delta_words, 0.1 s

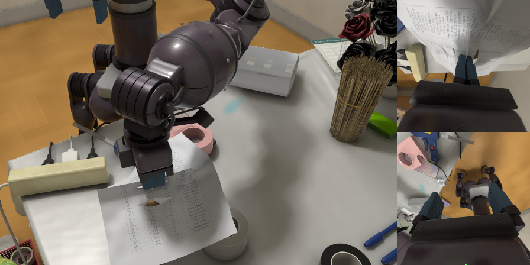R -252 359 765, 0 100 0, -97 0 22, 94. L -76 498 428, 0 100 0, 33 0 -95, 2. Camera 658, 0 68 74, 100 0 0

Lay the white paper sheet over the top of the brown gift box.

R right 0 tipaway 0 L left 24 down 37 near 20 tipaway 0 close 2
